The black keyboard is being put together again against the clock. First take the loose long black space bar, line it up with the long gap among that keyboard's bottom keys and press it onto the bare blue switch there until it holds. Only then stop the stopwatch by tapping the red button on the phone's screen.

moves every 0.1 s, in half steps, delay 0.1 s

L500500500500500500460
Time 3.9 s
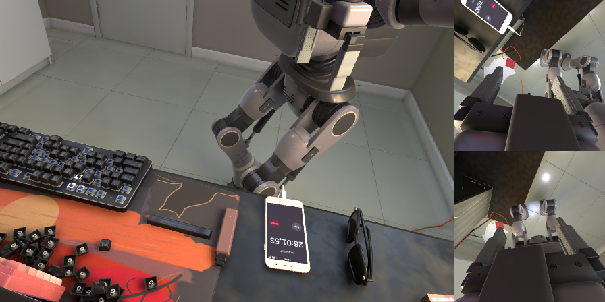C541 R495543460500600499462501593094e479498531 L550564380501600500463500593094e620521368

L491508489500506500460
L475518471497514500460
L460528455494518499500
L453534448496516501460e458530474
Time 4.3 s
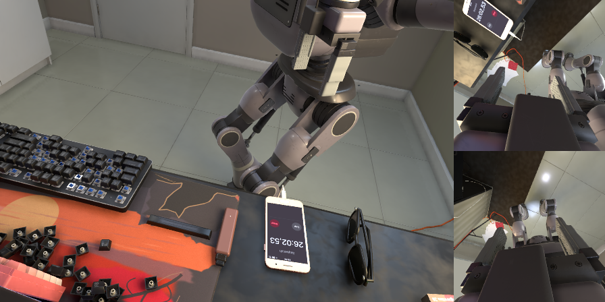C541 R495543460500600499462501593094e479498531 L547566376501600499469501595072e618523366

L451536447496514501486e466482491
L445540439496516501500e460444500
L438542432496520501500e447438500
L434546430496522501500
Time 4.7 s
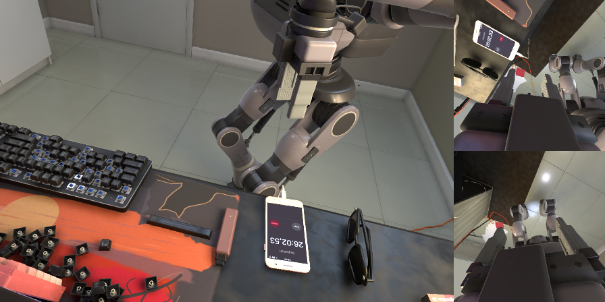C541 R495543460500600499462501593094e479498531 L536575364501600496481504598042e609521363

L434546430494520502500
L434546430494520502500
L435548429494520502500
L436552430494520502500
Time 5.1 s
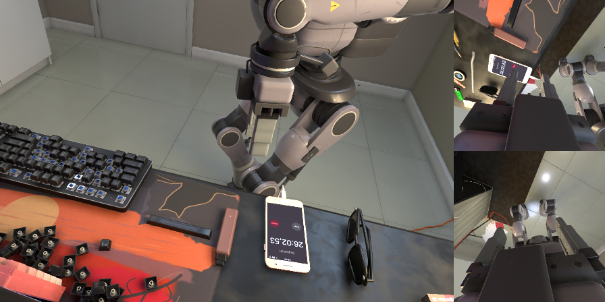C541 R495543460500600499462501593094e479498531 L522585349501600493496507600042e594513362

L439558436494520502500
L443568443494520502500e420518501
L450574448494522502500
L461566459494522502500
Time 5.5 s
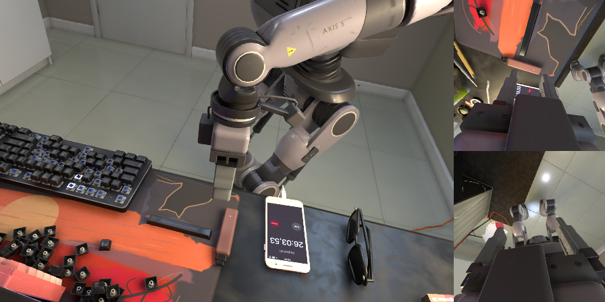C541 R495543460500600499462501593094e479498531 L511599335499599490511510599042e576515362

L474554472494518502500
L485530487497512502500
L492510496
hold
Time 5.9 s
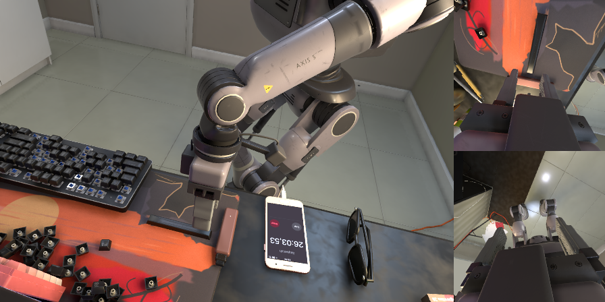C541 R495543460500600499462501593094e479498531 L506609330498599488521513597042e567521362

hold
L505528496500498500492
L508554494
L506556495
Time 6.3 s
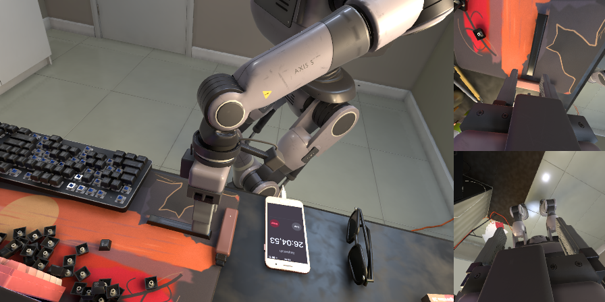C541 R495543460500600499462501593094e479498531 L506613330497599488521513597042e566522361

L502536499e481506505
L500516500
hold
hold
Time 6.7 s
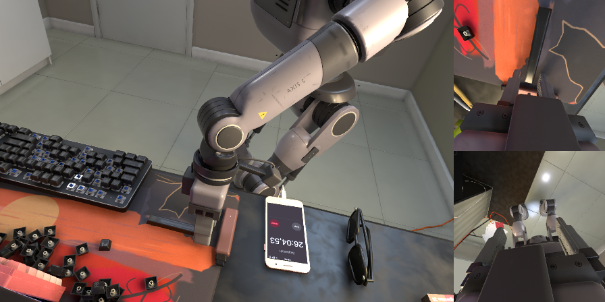C541 R495543460500600499462501593094e479498531 L507620329497599487521513597034e563525362

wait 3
L500502500500500500490
L501502502500500500474
hold
hold
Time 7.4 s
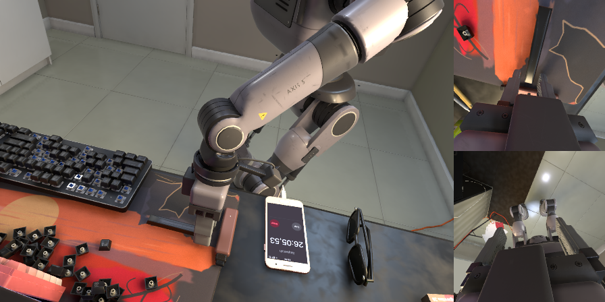C541 R495543460500600499462501593094e479498531 L507620329497599487521513597034e563525362

hold
L500502500
hold
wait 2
L500480500
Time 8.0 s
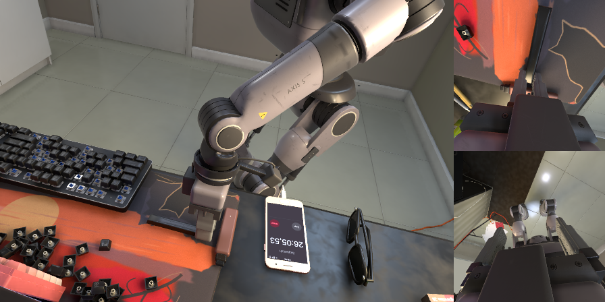C541 R495543460500600499462501593094e479498531 L507620329497599487521513597015e563525362

L503458500498500501500
L521440501497498512500
L542438506495498526500
L554456509496500528500
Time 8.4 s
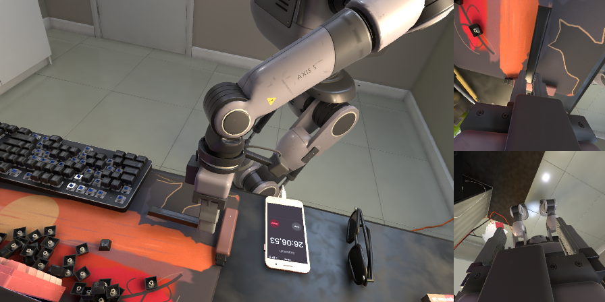C541 R494543460500600499462501593094e479498531 L509612329494599486520515597015e570521361

L556476510497500522500e622522492
L554486509496500518500e628564495
L548490506497500515500e624618501
L532496506498500514500e595662513
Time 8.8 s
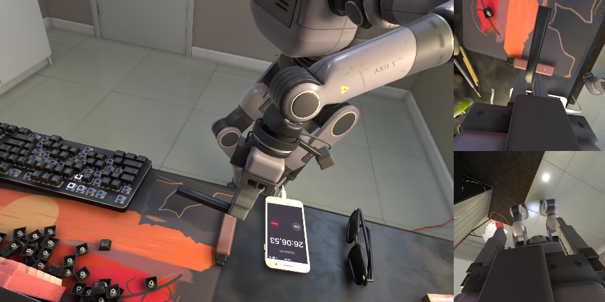C541 R494543460500600499462501593094e479498531 L521605332476595483517521596015e598525359

L518500507499502511500e558660523
L516500505497502510500e533626530
L524498502497498510500
L527500502497498510500
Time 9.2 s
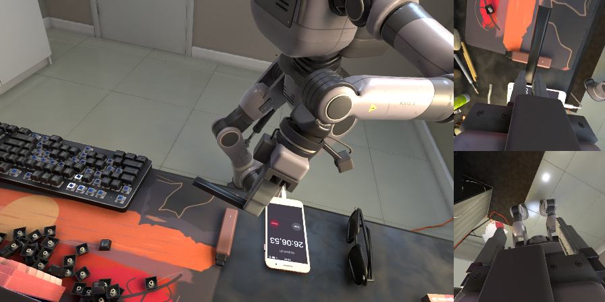C541 R495543460500600499462501593094e479498531 L525604333466592482516524596015e613557364

L502500509500500503500
L466502521502500493500
L451500525501500489500e454422460
L463500518501498492500e461454475
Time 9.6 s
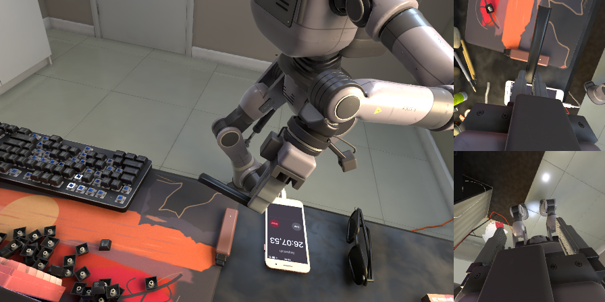C541 R495543460500600499462501593094e479498531 L525605336464592482515525596015e614559364

L470500513502498496500e464506490
L468500514502500496500
L465502517501500494500
L459502522501500494500e441562505
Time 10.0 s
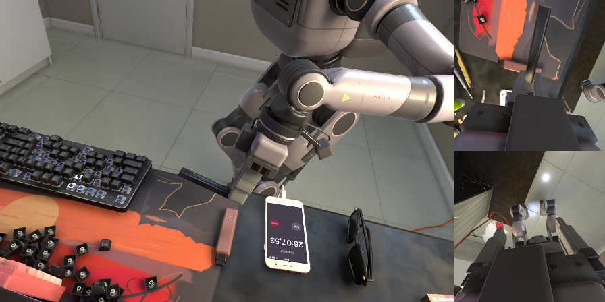C541 R495543460500600499462501593094e479498531 L517605340469593482515523596015e605558361

L437502533503500490500e410564508
L414502543503500488500e382552510
L402500547502500486500
L402498547502500486500
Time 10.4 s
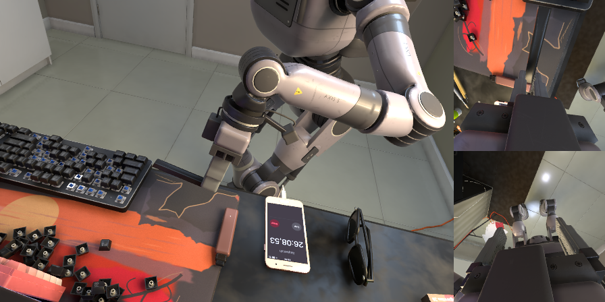C541 R495543460500600499462501593094e479498531 L504605346476596484517520596015e586571363

L402498547502500486500
L402498550502500486500
L404498549502500486500
L404500549503500488500
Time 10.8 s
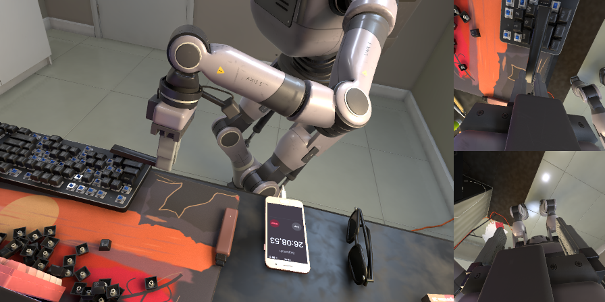C541 R495543460500600499462501593094e479498531 L483605357487598486519517597015e558573369

L404504549503498488500
L407508546503500490500
L421512538501500494500
L441514528
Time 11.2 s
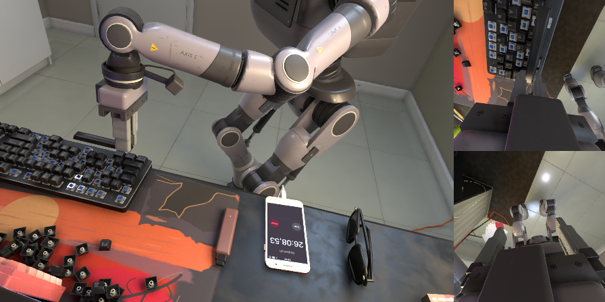C541 R495543460500600499462501593094e479498531 L462606367498599488520513597015e534565383

L468510514500500503500
hold
hold
hold
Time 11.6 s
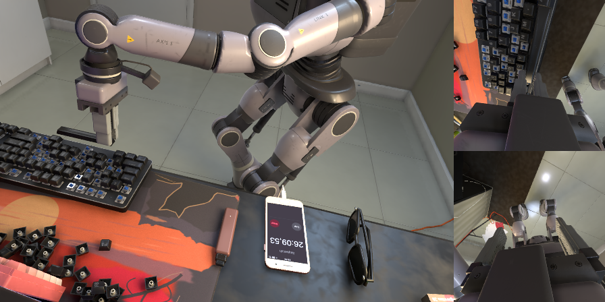C541 R495543460500600499462501593094e479498531 L454607371498599487520513597015e526560391

L499512496
L498524494500502503500
L499526496
L500518497
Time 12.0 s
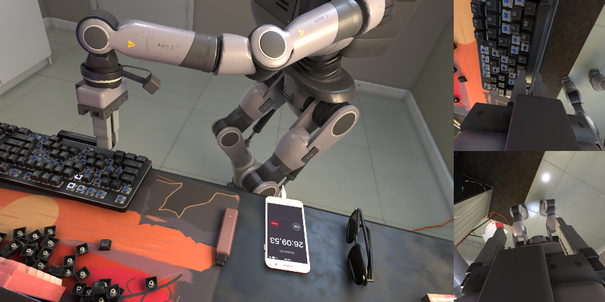C541 R495543460500600499462501593094e479498531 L454610370497599487521513597015e526561391

L499514498
L498512501
L500506500
L500502500
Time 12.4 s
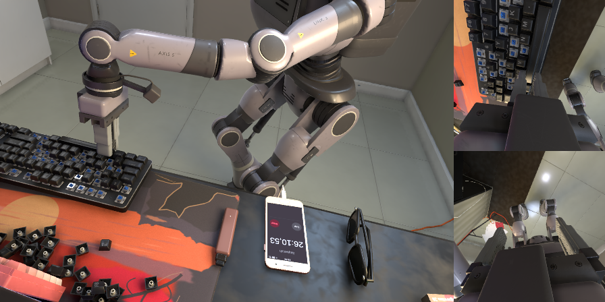C541 R495543460500600499462501593094e479498531 L454613370496599487521513597015e526563391

hold
hold
L500500500500500500510
L500500500500500500505
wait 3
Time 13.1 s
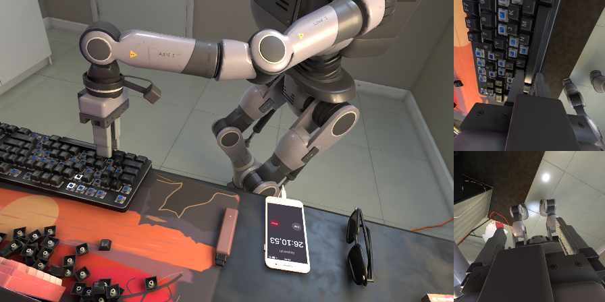C541 R495543460500600499462501593094e479498531 L454614370496599487521513597025e527563391

hold
L500494500
L500482500
L490476503503500508500
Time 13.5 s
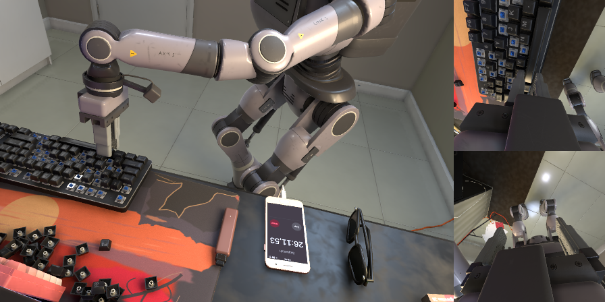C541 R495543460500600499462501593094e479498531 L454613370496599487521513597020e527563391

L471478512509502518500
L456486521515502526500
L447492526516502528500
L450500523515502529500
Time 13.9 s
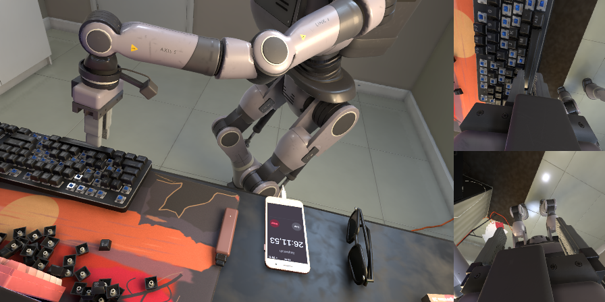C541 R495543460500600499462501593094e479498531 L448609372485599493521510597020e527562390

L461508518515504529500
L479512509511502524500
L492512503
L498512501502500503500
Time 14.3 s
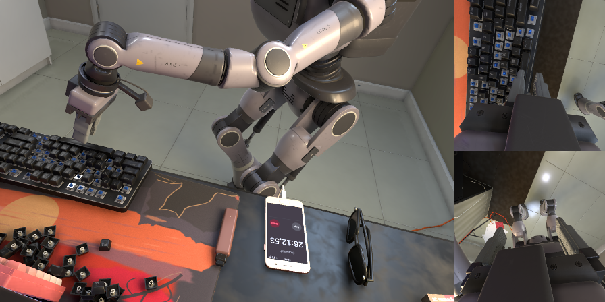C541 R495543460500600499462501593094e479498531 L440610377464593504521504598020e529567390

L500516500
L500522500
L500526500
L500528500
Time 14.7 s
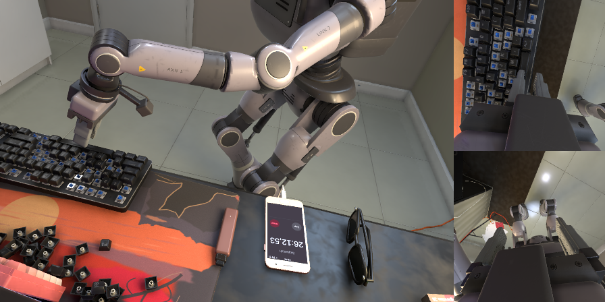C541 R495543460500600499462501593094e479498531 L440613377463593505521503598020e530568390

L500528500
hold
hold
L502534499
L502542499
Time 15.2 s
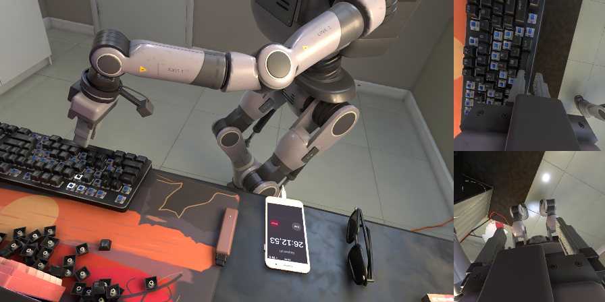C541 R495543461500600499462501593094e479498531 L440613377463593504521504598020e530568390

L504548499
L504552499
L504554499
hold
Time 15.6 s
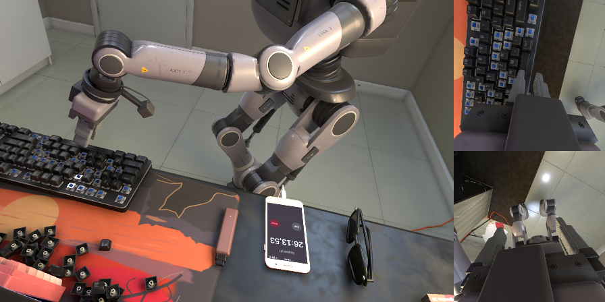C541 R495543461500600499462501593094e479498531 L440613377462592503521505598020e530569390

hold
L502528499
L503502498504500495480
L512476496
L526450491
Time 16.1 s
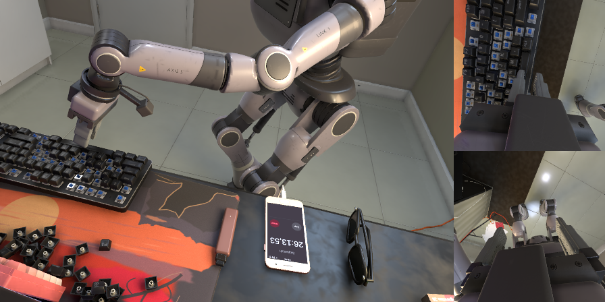C541 R494543460500600499462501593094e479498531 L440612376464593504521504598020e530569390

L549434482e539502455
L572440470e557508443
L590464463502502499500e575518443
L599486462
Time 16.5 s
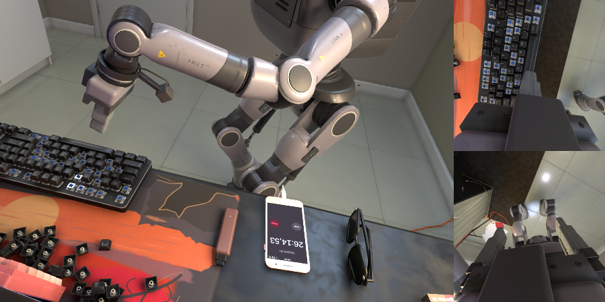C541 R495543460500600499462501593094e479498531 L452600371463593504521504598000e538570381

L604500461
L605502460
L605502460502502499500
L605502460503502500500
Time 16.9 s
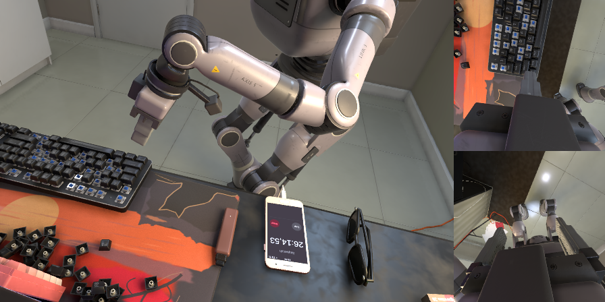C541 R495543460500600499462501593094e479498531 L474599363464593505521503598000e558575371

L605502460
L604502458
L604502458502500499500
L602504459
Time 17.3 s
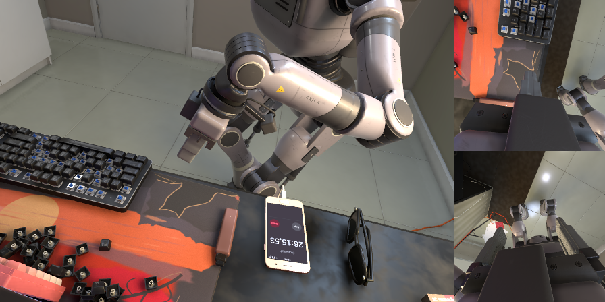C541 R495543460500600499462501593094e479498531 L497599354463593506522502598000e580574365

L599508462502502499500
L593512464e592474505
L592522465e574506521
L593534464502500499500e564528531
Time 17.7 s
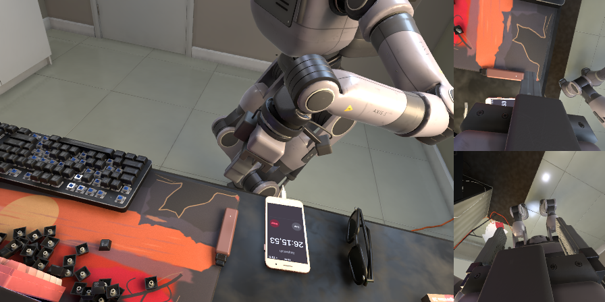C541 R495543460500600499462501593094e479498531 L516600347463593507522501597000e602568364

L584536466
L568532473502500499500
L541522484502500499500
L518512494
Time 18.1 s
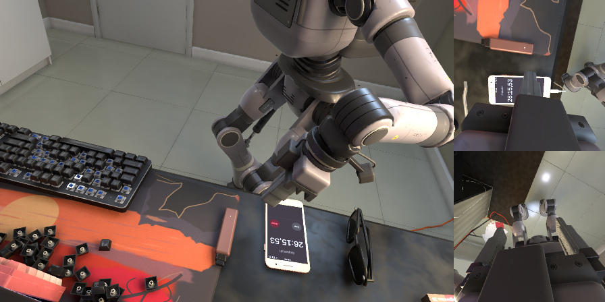C541 R495543460500600499462501593094e479498531 L534607339463592508523500597000e614574370

hold
hold
hold
hold
L499532498
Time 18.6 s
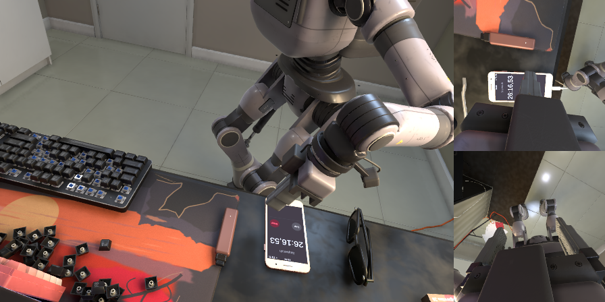C541 R495543460500600499462501593094e479498531 L535608339463593509523500597000e615575371

L499560496
L500560497
L500540497
L500520500
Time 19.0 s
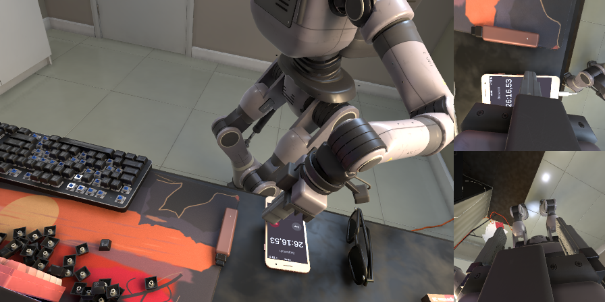C541 R495543460500600499462501593094e479498531 L535618339464593509523500597000e615578373

hold
hold
L504466502
L512426506500500500540
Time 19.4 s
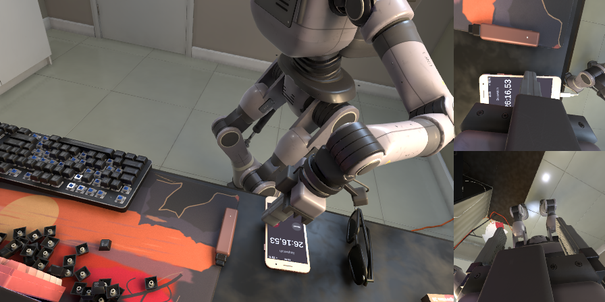C541 R495543460500600499462501593094e479498531 L535618339464593509523500597000e615578373

L526410511500500500540
L534426514500500500540
L522458509500500500540
L508486504500502500540
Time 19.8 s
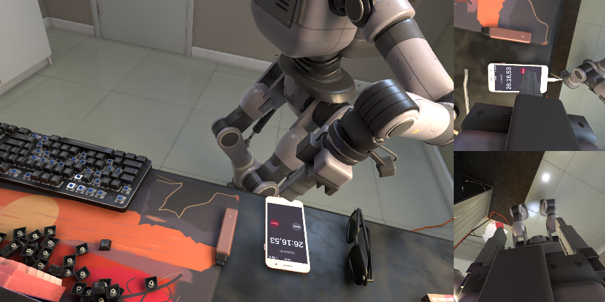C541 R495543460500600499462501593094e479498531 L541602341463593508522500597008e617575373

L501500502502502499533
hold
hold
hold
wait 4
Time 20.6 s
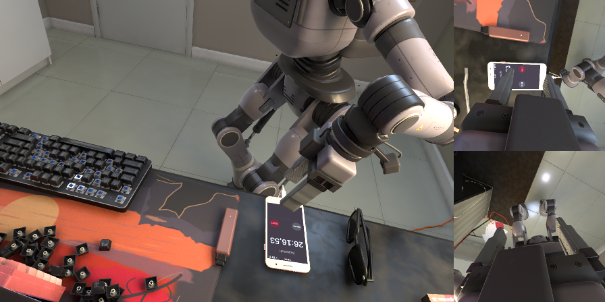C541 R495543460500600499462501593094e479498531 L541601341464593509523499597056e618575373

hold
hold
hold
hold
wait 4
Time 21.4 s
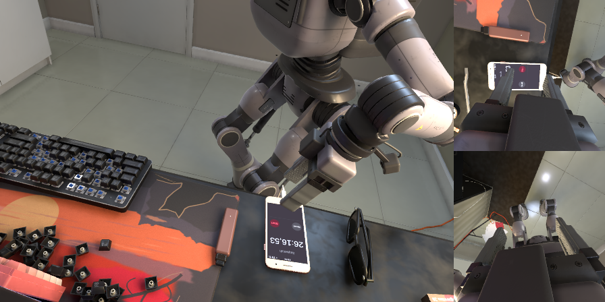C541 R495543460500600499462501593094e479498531 L541601341464593509523499597056e618575373

done
